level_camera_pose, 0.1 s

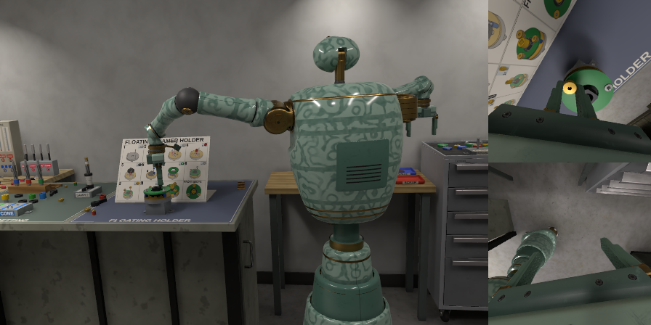R 783 287 1858, 0 100 0, 99 0 13, 110. L -369 395 1658, -1 100 0, 23 0 -97, 24. Base. Camera 511, -1 20 98, 100 6 0
R696572714500600500599500513110 L408599665499600500523500403024 B500500500

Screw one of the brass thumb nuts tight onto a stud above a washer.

L408599664500600499477499403000
